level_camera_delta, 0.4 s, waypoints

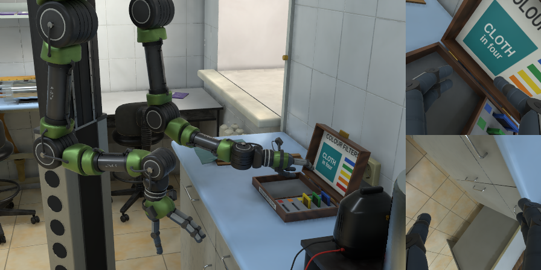R -61 718 1131, 48 85 -21, 78 -52 -34, 126, tips 0 -75 146, 12 74 147, -12 74 147. L 351 664 1519, 76 48 45, 65 -47 -59, 61, tips 0 40 145, 12 -39 147, -12 -39 147. Base. Camera 759, 0 33 94, 100 -1 0

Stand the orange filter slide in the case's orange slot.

R500500500i500500500m500500500 L492492607437448499501t500499500i500500500 B500500500
